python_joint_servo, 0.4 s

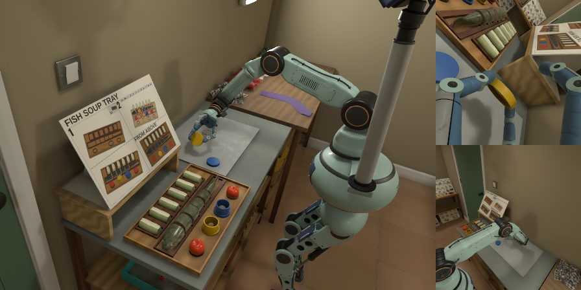R joints 12 66 72 71 83 -78, 566 113 115, 0 95 -32, 92 12 37, 75, tips 0 -31 147, 50 29 147, -40 26 148. Torso joints 291. Base. Camera 93 1206 885, 27 -78 -56, -91 -40 11
arm.servo_j([0.204, 1.150, 1.254, 1.234, 1.443, -1.362])
arm.gripper.move(0.075)
arm.move_thumb(0.000, -0.031, 0.147)
arm.move_index(0.050, 0.029, 0.147)
arm.move_middle(-0.040, 0.026, 0.148)
torso.move(0.291)
base.move(0.000, 0.000, 0.000)

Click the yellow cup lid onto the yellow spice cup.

arm.servo_j([0.248, 1.298, 0.974, 1.186, 1.624, -1.347])
arm.gripper.move(0.060)
arm.move_thumb(0.000, -0.025, 0.145)
arm.move_middle(-0.034, 0.019, 0.147)
